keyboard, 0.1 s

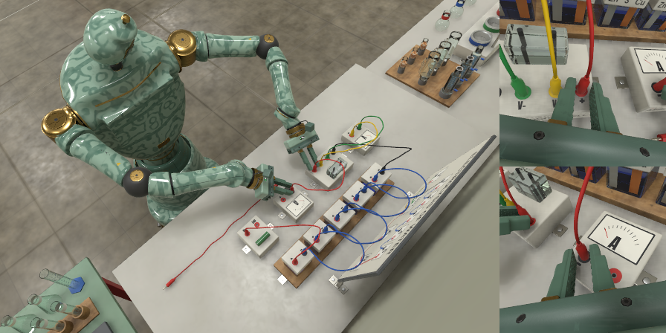R 22 1016 513, 82 57 -2, -2 0 -100, 18. L 114 1018 603, 39 58 -71, -88 0 -48, 18. Base. Camera 1854, -9 85 51, 99 11 0

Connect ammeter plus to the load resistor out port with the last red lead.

R> a8 r11 L> a4 r11 w7
